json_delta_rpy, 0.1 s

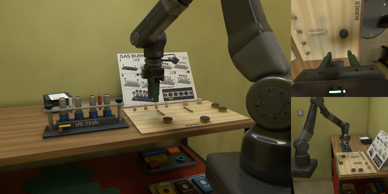R 440 257 112, 0 1 -100, -97 -25 0, 52. Base. Camera -409 337 325, 97 -6 -24, -6 -100 -1

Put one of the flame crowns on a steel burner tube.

{"arm": {"position": {"x": -2.1, "y": -15.5, "z": -8.4}, "rotation": {"roll": -0.2, "pitch": -0.1, "yaw": 0.0}}}
